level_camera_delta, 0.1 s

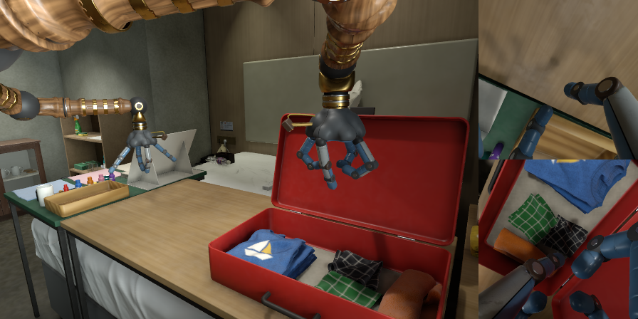R 218 233 709, 0 100 1, 73 0 68, 15, tips 0 0 179, 34 0 132, 0 34 132, -34 0 132. L -447 342 1351, 0 100 0, 60 0 -80, 31, tips 0 25 179, 146 0 158, 0 -25 179, -146 0 158. Base. Camera 502, -1 23 97, 100 4 0

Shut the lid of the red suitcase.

R498486501500485500501t500500500i500500500m500500501r500499500 L500500500500500500499t500500500i500500500m500500500r501500500 B500500500
